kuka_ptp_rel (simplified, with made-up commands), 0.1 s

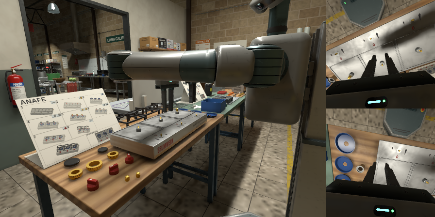R joints 85 50 -75 122 -87 101 -110, 508 -246 153, -1 0 -100, -2 100 0, 32. L joints 92 23 -86 112 93 -94 75, 520 39 152, 1 0 -100, 24 97 0, 33. Torso joints 655. Base. Camera 7 813 375, 56 -80 -23, -82 -57 -3

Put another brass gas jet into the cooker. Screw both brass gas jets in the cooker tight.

R: PTP_REL {A1 0.35, A2 -3.26, A3 -0.43, A4 -3.93, A5 -0.53, A6 0.13, A7 -1.39}
L: PTP_REL {A1 0.46, A2 3.84, A3 -0.34, A4 2.90, A5 0.55, A6 0.36, A7 4.50}
SET_torso({t1 -4.0})
